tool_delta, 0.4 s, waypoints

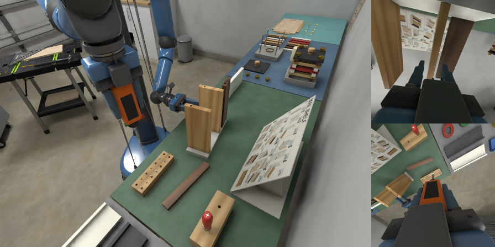R -151 271 341, 0 100 -1, -80 0 -59, 46. L 6 610 735, 90 0 -45, 45 0 90, 44. Base. Camera 1557, -5 70 71, 100 7 0

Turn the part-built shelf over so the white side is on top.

R499499498500500500491 L498501585499499499500 B500500500
